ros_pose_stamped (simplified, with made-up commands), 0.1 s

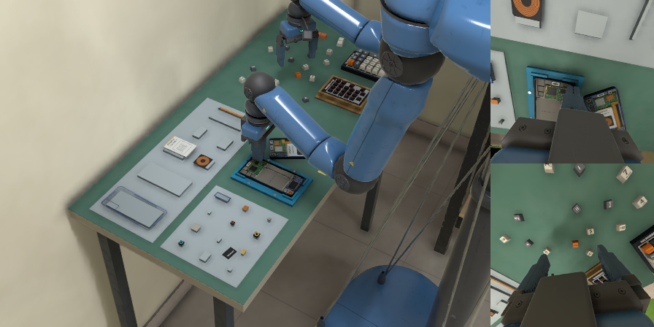R 589 -235 967, 0 0 -100, -50 -87 0, 94. L 460 136 925, 0 0 -100, 7 -100 0, 0. Base. Camera -253 1144 2128, 42 -57 -71, -80 -60 0
right_pose: {position: {x: 0.5894, y: -0.2349, z: 0.9668}, orientation: {x: -0.966, y: 0.259, z: 0.002, w: 0.001}}
right_gripper: {position: 0.0940}
left_pose: {position: {x: 0.4598, y: 0.1355, z: 0.9253}, orientation: {x: -0.999, y: -0.037, z: 0.001, w: 0.001}}
left_gripper: {position: 0.0004}
base: {forward: 0.0000, left: 0.0000, turn_left: 0.000}

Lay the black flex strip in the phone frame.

right_pose: {position: {x: 0.5895, y: -0.2349, z: 0.9667}, orientation: {x: -0.966, y: 0.259, z: 0.002, w: 0.000}}
left_pose: {position: {x: 0.4600, y: 0.1355, z: 0.9270}, orientation: {x: -0.999, y: -0.036, z: 0.001, w: 0.000}}
left_gripper: {position: 0.0010}
base: {forward: -0.0001, left: 0.0000, turn_left: 0.000}
